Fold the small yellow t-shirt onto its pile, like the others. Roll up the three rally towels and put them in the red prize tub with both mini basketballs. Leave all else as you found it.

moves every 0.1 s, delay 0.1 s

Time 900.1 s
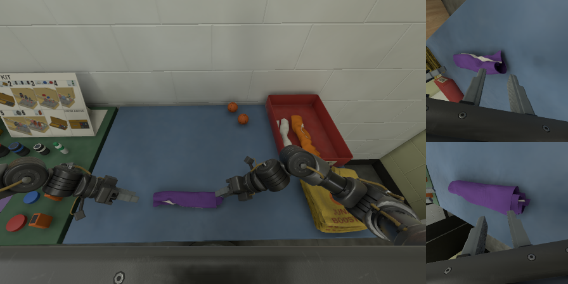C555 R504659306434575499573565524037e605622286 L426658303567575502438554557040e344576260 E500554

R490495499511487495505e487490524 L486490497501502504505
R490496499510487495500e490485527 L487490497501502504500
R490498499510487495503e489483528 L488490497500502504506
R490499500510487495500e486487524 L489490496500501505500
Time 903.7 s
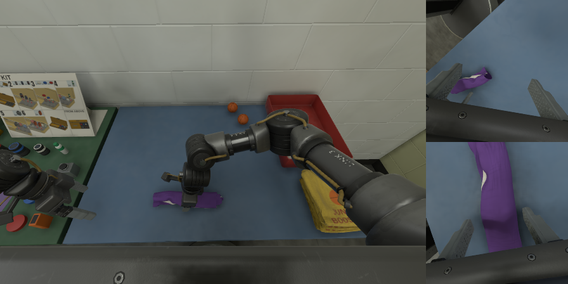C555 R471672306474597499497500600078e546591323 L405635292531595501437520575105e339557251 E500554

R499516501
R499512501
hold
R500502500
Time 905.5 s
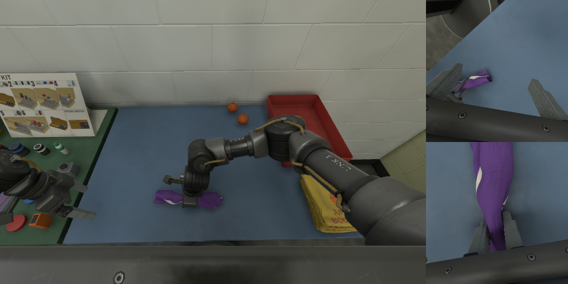C555 R471677307474597499497500600017e546594322 L405635292531595501437520575105e339557251 E500554

R501500500500500500492
R501500500500500500495
R500501500
hold
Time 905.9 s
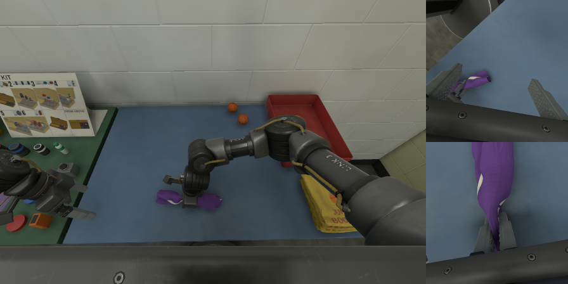C555 R471677307474597499497500600006e546594322 L405635292531595501437520575105e339557251 E500554

hold
hold
R501492500
R503483500
R505477501500501500500
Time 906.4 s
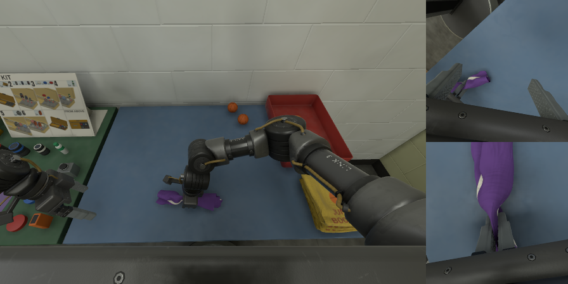C555 R471675306474597499497500600005e547592323 L405635292531595501437520575105e339557251 E500554

R507477501500502500500
R509478502500502499500
R510479502500502499500
R512480503500503499500e507482509
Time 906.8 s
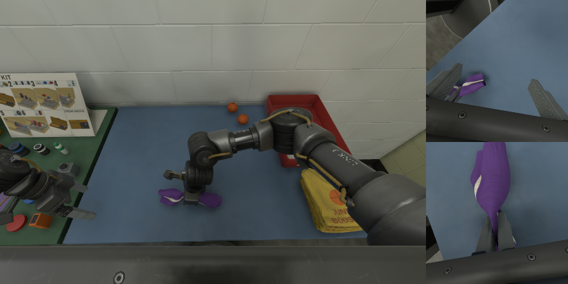C555 R474666307475597500500500600005e549587325 L405635292531595501437520575105e339557251 E500554

R513480503500503500500e508477510
R514480503500503500500e509472511
R515481503500503500500e511476509
R516483503500504499500
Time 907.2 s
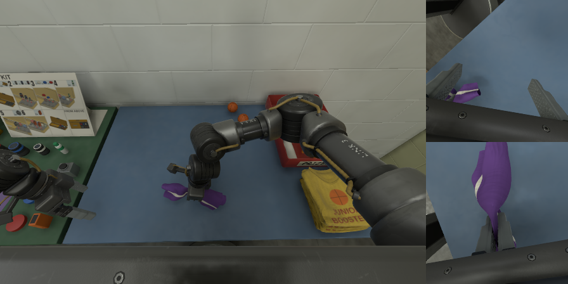C555 R480658308475597501504499600005e553577329 L405634292531595501437520575105e339557251 E500554

R516483504499504499500
R517483505500505499500e512479506
R518484505500505500500e512473506
R519485505500505499500e514475506
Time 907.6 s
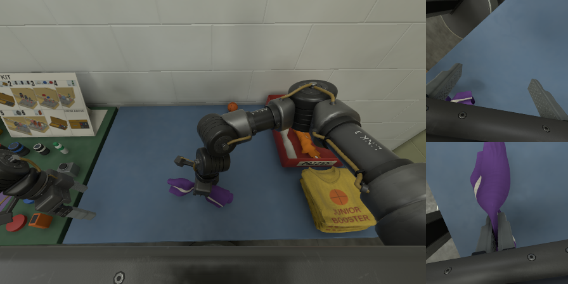C555 R486651310476597503510500600005e558569332 L405635292531595501437520575105e339557251 E500554

R521485508499506499500e519482504
R524486511500508499500e521487502
R527486515500510499500e527486502
R529487516500511499500e529485501
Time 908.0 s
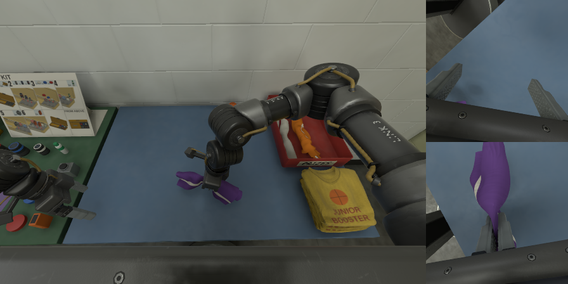C555 R495645313477597505519500598005e566563333 L405634292531595501437520575105e339557251 E500554

R530487518500512499500
R532488520500512499500e532484498
R533489521500513500500e533475497
R534489521500513500500e533474495
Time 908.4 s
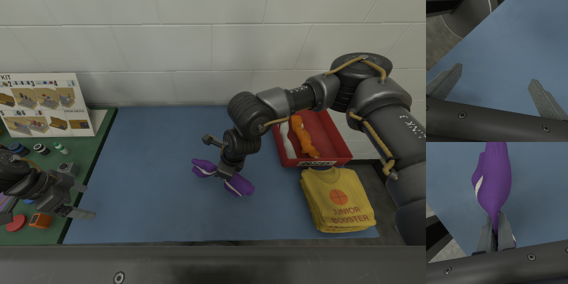C555 R507640321479597508535500594005e579556332 L405635292531595501437520575105e339557251 E500554

R534489520500513499500e531482494
R534490520500513499500e532490492
R534491521501514500500e534492490
R534491522501514500500
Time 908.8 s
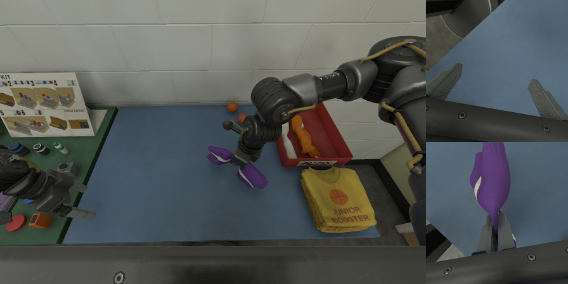C555 R521636329481597512551499586005e592550329 L405634292531595501437520575105e339557251 E500554

R536490523501515500500
R536490523501516500500
R536490523501516500500
R536491523501516501500 L500500500
